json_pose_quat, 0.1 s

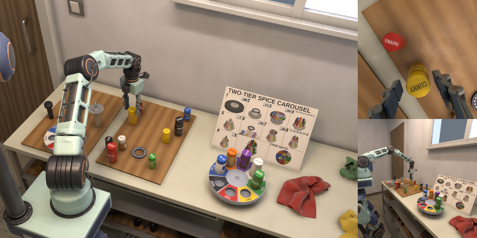R 656 65 110, 0 0 -100, -29 -96 0, 60. Base. Camera -556 -506 1302, 70 19 -68, 32 -94 6
{"arm": {"position": [0.656, 0.065, 0.110], "rotation": [0.001, -0.989, 0.146, 0.001], "gripper": 0.060}, "base": [0.000, 0.000, 0.000]}

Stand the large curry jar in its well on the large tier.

{"arm": {"position": [0.656, 0.065, 0.109], "rotation": [0.001, -0.989, 0.145, 0.001]}}
